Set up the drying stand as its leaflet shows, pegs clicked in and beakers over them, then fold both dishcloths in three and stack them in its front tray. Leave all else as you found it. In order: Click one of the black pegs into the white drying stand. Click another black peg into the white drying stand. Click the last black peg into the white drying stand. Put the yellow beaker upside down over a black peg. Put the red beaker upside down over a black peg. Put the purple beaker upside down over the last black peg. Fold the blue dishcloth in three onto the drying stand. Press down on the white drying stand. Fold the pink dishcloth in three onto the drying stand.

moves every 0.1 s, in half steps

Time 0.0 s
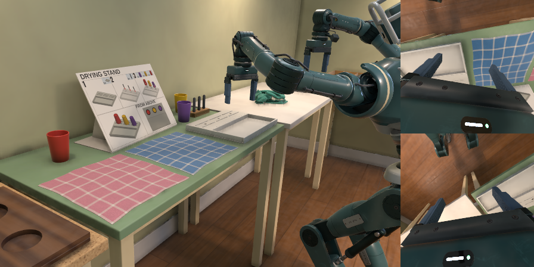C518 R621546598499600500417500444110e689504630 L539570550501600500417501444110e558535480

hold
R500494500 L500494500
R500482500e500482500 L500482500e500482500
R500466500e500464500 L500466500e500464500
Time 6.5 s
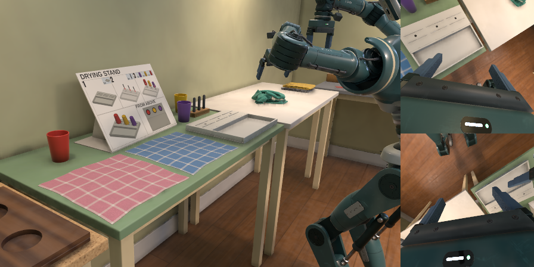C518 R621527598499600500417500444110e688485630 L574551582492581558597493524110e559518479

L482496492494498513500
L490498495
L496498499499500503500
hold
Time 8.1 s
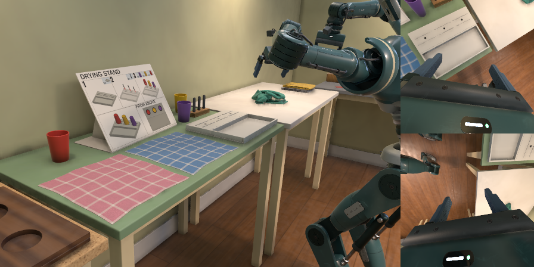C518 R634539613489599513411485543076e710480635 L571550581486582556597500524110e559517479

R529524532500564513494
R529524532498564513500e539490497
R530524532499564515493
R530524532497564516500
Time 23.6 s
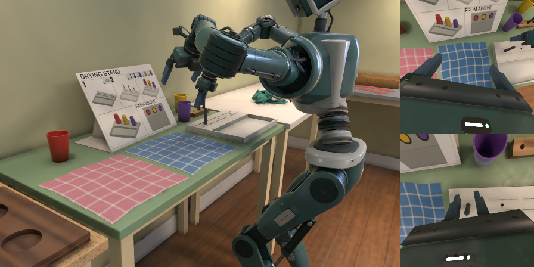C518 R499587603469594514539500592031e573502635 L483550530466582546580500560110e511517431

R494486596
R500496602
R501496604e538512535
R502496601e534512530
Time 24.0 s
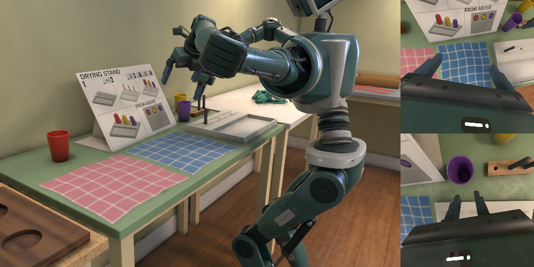C518 R498583624469594514539500592031e581505644 L483550530466582546580500560110e511518431

R502494601e531514527
R500496602e528518524
R500496602e522520520
R500496596
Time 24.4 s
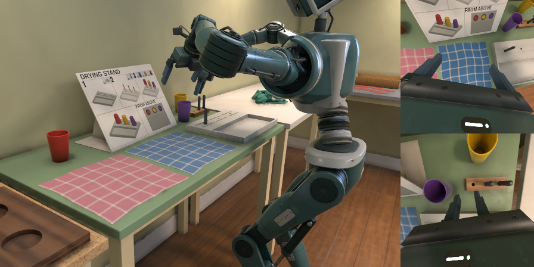C518 R498582649469594514539500592031e587509649 L483550530466582546580500560110e511518431

R502496582
R501496561
R500496540
R499498520
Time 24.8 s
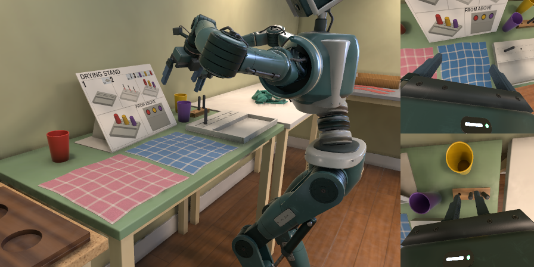C518 R498581663469594514539499592031e589512651 L483550530466582546580500560110e511518431

R499500504
hold
hold
R500522500
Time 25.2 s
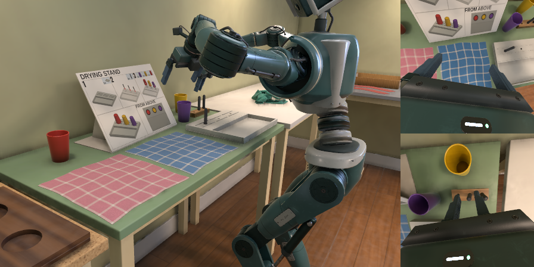C518 R498582663469594514539499592031e588512651 L483550530466582546580500560110e511517431

R500544500500500500497
R500560500
R500562500
R500554500
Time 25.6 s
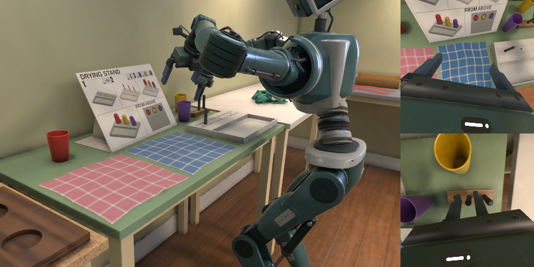C518 R498594663469594514539499592028e587518651 L483550530466582546580500560110e511517431

R500540500
R500520500
hold
hold
R500500500500500500471
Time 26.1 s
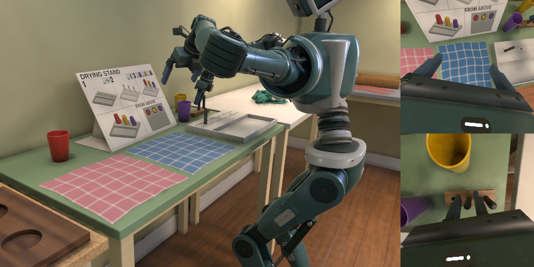C518 R498598663469594514539499592028e586521651 L483550530466582546580500560110e511517431

hold
hold
hold
hold
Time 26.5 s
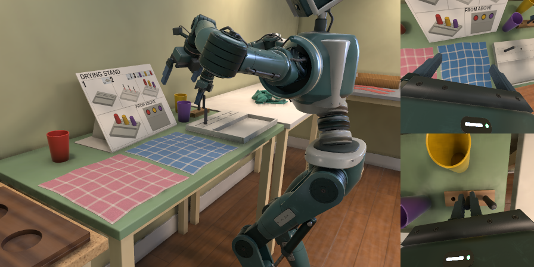C518 R498598663469594514539499592013e586521651 L483550530466582546580500560110e511517431

hold
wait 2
R499476498
R503452497
R521442486
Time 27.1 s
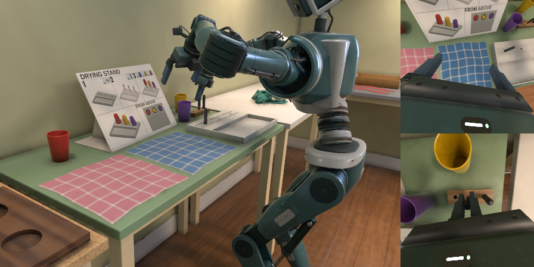C518 R499592663469594514539499592013e587518652 L483550530466582546580500560110e511517431

R541450473e545452512
R555470453e549456512
R561492433
R558504420e541490513
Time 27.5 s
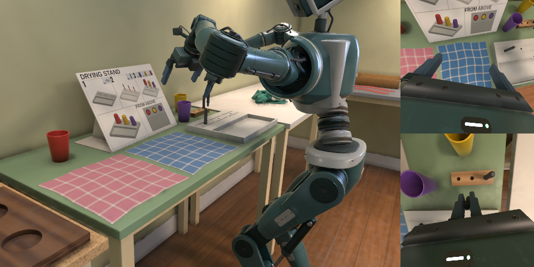C518 R511586651468594514539499592013e597509654 L483550530466582546580500560110e511518431

R551506412e527498510
R544506408e511494502
R539506407e498484494
R537506413
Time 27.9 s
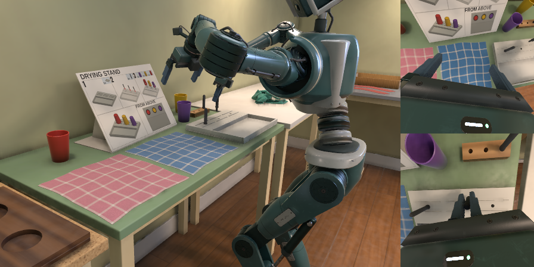C518 R520587631468594514539499592013e600507655 L483550530466582546580500560110e511518431

R535508420
R526512442
R515514465
R505510485
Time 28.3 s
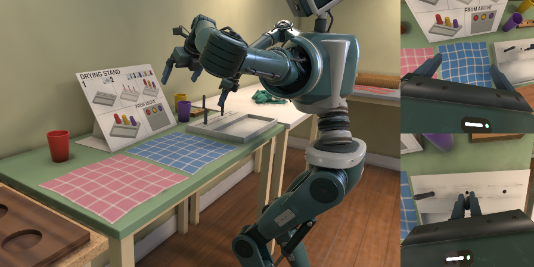C518 R525590620469594514539500592013e598507654 L483550530466582546580500560110e511518431

R502504495
hold
hold
R498500501
R494502502
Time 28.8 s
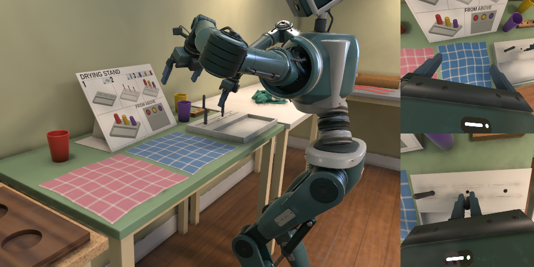C518 R525590620469594514539500592013e597507654 L483550530466582546580500560110e511518431

R490502501
R488500502
R488500502
R489500504
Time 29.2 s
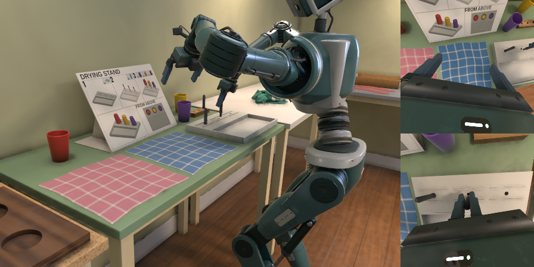C518 R523590621469594514539500592013e596507653 L483550530466582546580500560110e511518431

R491500503
R491500503
R494506500
R497510499
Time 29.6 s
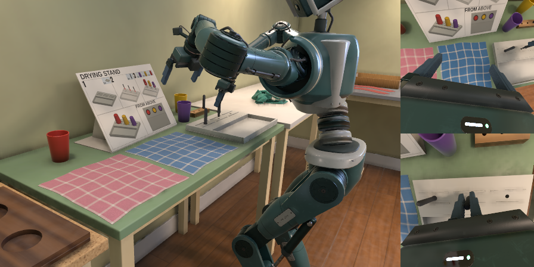C518 R521591621469594514539500592013e594508653 L483550530466582546580500560110e511518431

R500512500
R501512502
R500512500
R500510500
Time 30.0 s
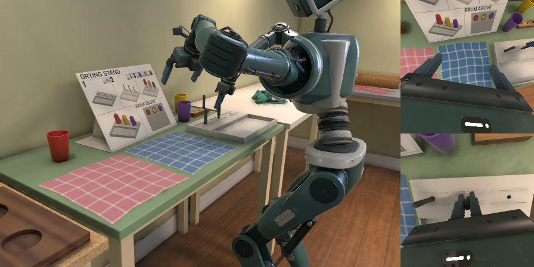C518 R521593621469594514539500592013e594509653 L483550530466582546580500560110e511518431

R500510500
R500512500
R500514500e495498498
R500516500e492502496
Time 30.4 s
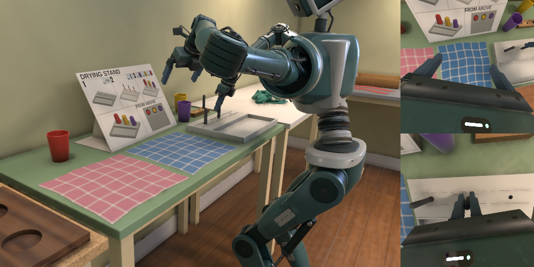C518 R521595621469594514539500592013e593510653 L483550530466582546580500560110e511517431

R500514500
R500516500
R500518500
R500522500500500500500
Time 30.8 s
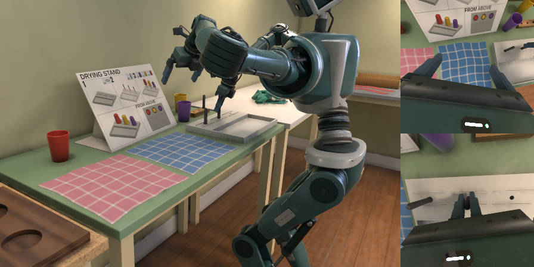C518 R521597621469594514539499592013e592510652 L484550530466582546580500560110e511518431

R498524501
R500500500
hold
hold
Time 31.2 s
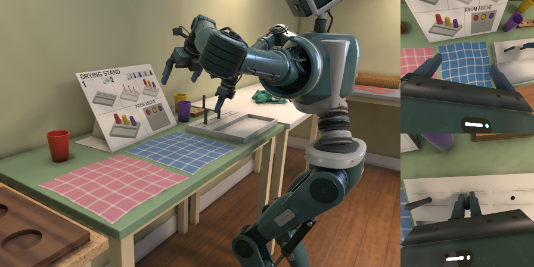C518 R521598621469594514539499592013e592511653 L483550530466582546580500560110e511518431

hold
hold
hold
R498498501
R498496501
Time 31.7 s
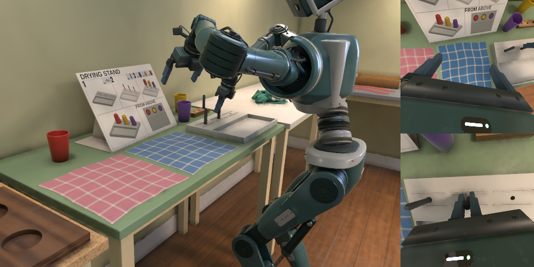C518 R521598621469594514539499592013e592511653 L483550530466582546580500560110e511518431

hold
hold
R500496500500500500519
hold
hold
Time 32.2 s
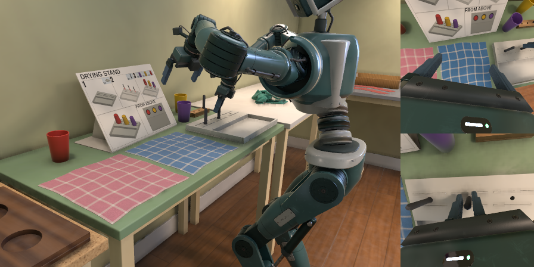C518 R521597621469594514539499592026e592511653 L483550530466582546580500560110e511518431

hold
hold
hold
R494490502
R484472508
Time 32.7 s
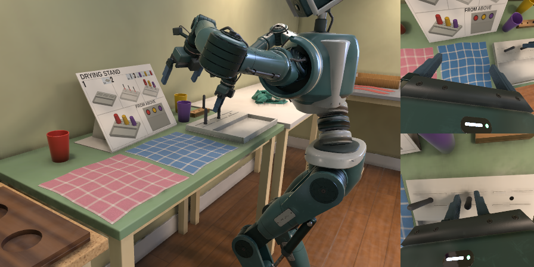C518 R520595621469594514539499592032e592510653 L483550530466582546580500560110e511518431

R471454519
R463442534
R463448556
R471470578
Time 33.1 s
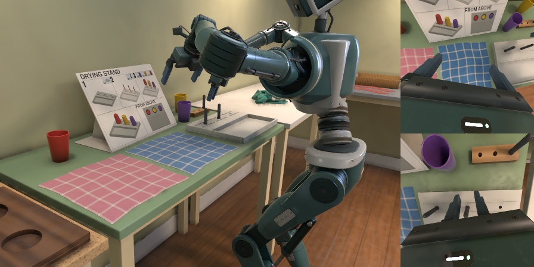C518 R512584631469594514539499592032e594507652 L483550530466582546580500560110e511518431

R477486591e519508510
R481494596499500503500e517512511
R482494598
R482496598
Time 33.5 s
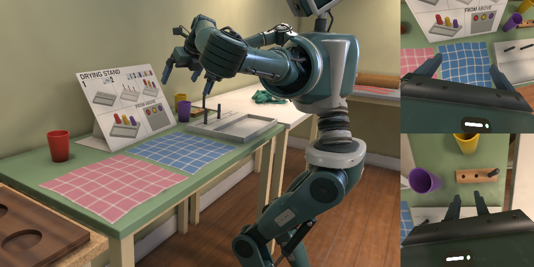C518 R508583652468594513539500592032e597510655 L483550530466582546580500560110e511517431

R483496595
R483496589
R486494573500500500500
R488496555
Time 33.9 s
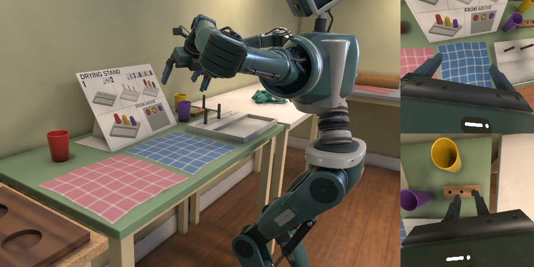C518 R505582670468594513539501592032e596515655 L483550530466582546580500560110e511518431

R493498534
hold
hold
hold
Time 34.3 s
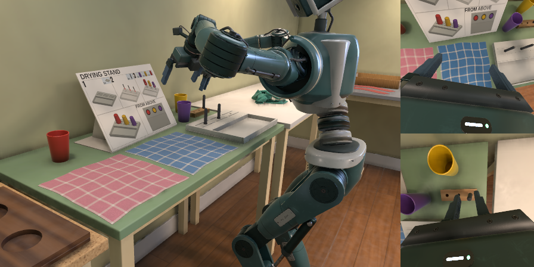C518 R504582673468594513539500592032e595516655 L483550530466582546580500560110e511517431

hold
R501522502
R501544502500500500497
R499558503
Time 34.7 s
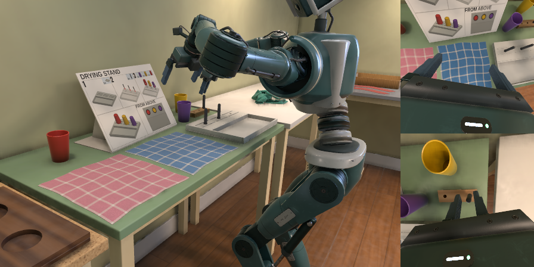C518 R504586673468594513539500592029e595518655 L483550530466582546580500560110e511517431

R498560501
R499552498
R500540500
R501522502
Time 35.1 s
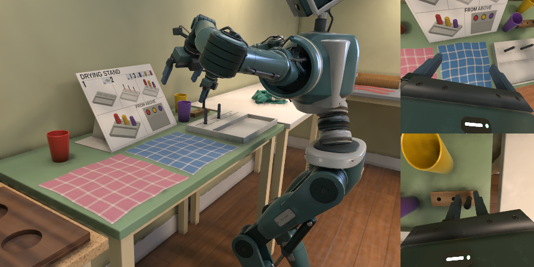C518 R504598673468594513539500592029e593523655 L483550530466582546580500560110e511517431

R500506500
hold
R500498500500500500471
hold
R500500500
